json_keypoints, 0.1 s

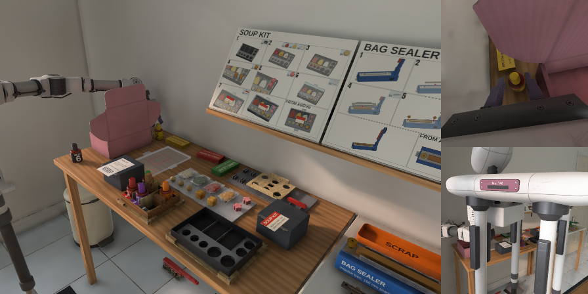R 806 -399 86, -29 -65 -70, -91 41 0, 42. Base. Camera -473 -1083 660, 87 24 -44, 28 -96 3
{"arm": {"points": [841.7, -320.6, 170.0, 834.4, -411.6, 86.3, 778.4, -386.1, 86.1]}, "base": [0.0, 0.0, 0.000]}

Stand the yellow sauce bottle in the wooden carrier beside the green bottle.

{"arm": {"points": [837.4, -329.1, 158.9, 830.2, -420.1, 75.1, 774.2, -394.6, 74.9]}, "base": [-0.1, -0.1, 0.000]}
